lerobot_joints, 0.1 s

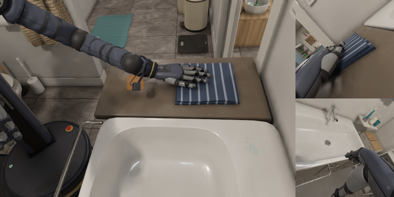R joints 110 0 -94 81 -106 84 -98, 552 103 1093, 0 0 -100, 100 0 0, 96, tips 15 -12 123, 21 106 124, 4 106 125, -13 107 122, -28 104 102. L joints 7 38 6 84 -10 -47 54, 562 604 807, 33 33 -88, -62 -63 -47, 28, tips 55 -104 74, 27 -141 100, 4 -153 102, -17 -144 98, -40 -121 88. Torso joints 664. Camera 980 195 1434, -58 34 -74, 61 78 -12
{"right_j1.pos": 110.5, "right_j2.pos": 0.3, "right_j3.pos": -93.8, "right_j4.pos": 81.2, "right_j5.pos": -105.9, "right_j6.pos": 84.0, "right_j7.pos": -97.9, "right_grip.pos": 100, "right_thumb_x.pos": 14.9, "right_thumb_y.pos": -12.0, "right_thumb_z.pos": 123.1, "right_index_x.pos": 21.1, "right_index_y.pos": 105.6, "right_index_z.pos": 124.2, "right_middle_x.pos": 3.9, "right_middle_y.pos": 106.3, "right_middle_z.pos": 125.3, "right_ring_x.pos": -12.6, "right_ring_y.pos": 106.7, "right_ring_z.pos": 121.6, "right_little_x.pos": -28.2, "right_little_y.pos": 104.3, "right_little_z.pos": 102.2, "left_j1.pos": 6.9, "left_j2.pos": 38.4, "left_j3.pos": 5.9, "left_j4.pos": 83.7, "left_j5.pos": -10.1, "left_j6.pos": -47.3, "left_j7.pos": 54.3, "left_grip.pos": 29, "left_thumb_x.pos": 55.1, "left_thumb_y.pos": -103.8, "left_thumb_z.pos": 74.4, "left_index_x.pos": 26.7, "left_index_y.pos": -141.0, "left_index_z.pos": 100.2, "left_middle_x.pos": 3.8, "left_middle_y.pos": -152.8, "left_middle_z.pos": 102.4, "left_ring_x.pos": -17.4, "left_ring_y.pos": -144.4, "left_ring_z.pos": 97.6, "left_little_x.pos": -39.6, "left_little_y.pos": -120.9, "left_little_z.pos": 87.9, "t1.pos": 664.1}

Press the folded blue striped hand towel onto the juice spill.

{"right_j1.pos": 110.4, "right_j2.pos": 0.7, "right_j3.pos": -93.8, "right_j4.pos": 81.3, "right_j5.pos": -105.9, "right_j6.pos": 83.9, "right_j7.pos": -98.0, "right_grip.pos": 100, "right_thumb_x.pos": 14.9, "right_thumb_y.pos": -12.0, "right_thumb_z.pos": 123.1, "right_index_x.pos": 21.1, "right_index_y.pos": 105.6, "right_index_z.pos": 124.3, "right_middle_x.pos": 3.9, "right_middle_y.pos": 106.3, "right_middle_z.pos": 125.3, "right_ring_x.pos": -12.6, "right_ring_y.pos": 106.7, "right_ring_z.pos": 121.6, "right_little_x.pos": -28.2, "right_little_y.pos": 104.3, "right_little_z.pos": 102.2, "left_j1.pos": 7.1, "left_j2.pos": 38.2, "left_j3.pos": 5.8, "left_j4.pos": 83.7, "left_j5.pos": -10.3, "left_j6.pos": -47.5, "left_j7.pos": 54.3, "left_grip.pos": 29, "left_thumb_x.pos": 55.1, "left_thumb_y.pos": -103.8, "left_thumb_z.pos": 74.3, "left_index_x.pos": 26.2, "left_index_y.pos": -143.6, "left_index_z.pos": 96.7, "left_middle_x.pos": 3.9, "left_middle_y.pos": -152.9, "left_middle_z.pos": 102.3, "left_ring_x.pos": -17.3, "left_ring_y.pos": -144.3, "left_ring_z.pos": 97.6, "left_little_x.pos": -40.0, "left_little_y.pos": -122.6, "left_little_z.pos": 85.3, "t1.pos": 664.1}
